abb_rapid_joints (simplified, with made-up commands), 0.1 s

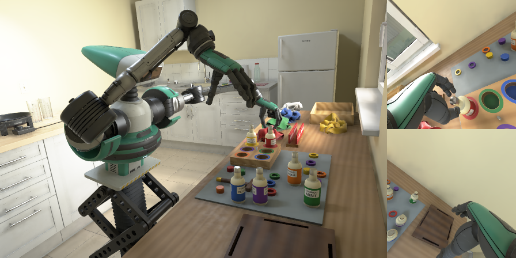R joints 123 38 -69 90 -101 102 -131, 534 -141 380, -1 0 -100, 100 0 -1, 96, tips 15 -12 123, 21 106 124, 4 106 125, -13 107 122, -28 104 102. L joints 100 92 -80 111 74 -66 31, 502 445 151, 3 1 -100, -98 -18 -3, 31, tips 15 -24 125, 23 -69 126, 7 -69 126, -10 -40 61, -22 -40 54. Torso joints 205. Base. Camera 789 -793 509, -48 84 -27, 88 47 -8
T_ROB_R: MoveAbsJ [123.0,38.3,-69.1,90.4,-100.6,102.2,-130.9], v10, fine, tool0;
T_ROB_R: g_MoveTo 96.0;
T_ROB_R: Set_thumb [15.0,-12.0,123.1];
T_ROB_R: Set_index [21.1,105.6,124.2];
T_ROB_R: Set_middle [4.0,106.3,125.3];
T_ROB_R: Set_ring [-12.5,106.7,121.6];
T_ROB_R: Set_little [-28.1,104.4,102.2];
T_ROB_L: MoveAbsJ [100.1,92.5,-79.6,110.6,74.5,-66.2,31.1], v10, fine, tool0;
T_ROB_L: g_MoveTo 30.7;
T_ROB_L: Set_thumb [14.8,-23.6,124.6];
T_ROB_L: Set_index [23.4,-69.3,125.7];
T_ROB_L: Set_middle [6.5,-69.3,125.7];
T_ROB_L: Set_ring [-9.7,-40.4,61.4];
T_ROB_L: Set_little [-21.8,-40.1,54.4];
Set_torso [204.8];
Set_base [0.0,0.0,0.0];

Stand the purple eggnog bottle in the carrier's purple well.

T_ROB_R: MoveAbsJ [123.0,38.4,-69.1,90.4,-100.6,102.1,-131.0], v10, fine, tool0;
T_ROB_L: MoveAbsJ [101.7,88.1,-76.4,112.3,74.8,-71.7,33.9], v300, fine, tool0;
T_ROB_L: g_MoveTo 30.4;
T_ROB_L: Set_thumb [14.8,-24.0,124.6];
T_ROB_L: Set_index [23.4,-69.1,125.7];
T_ROB_L: Set_middle [6.5,-69.2,125.7];
T_ROB_L: Set_ring [-9.7,-40.4,63.4];
T_ROB_L: Set_little [-22.0,-40.5,57.0];
Set_base [0.1,0.0,0.0];
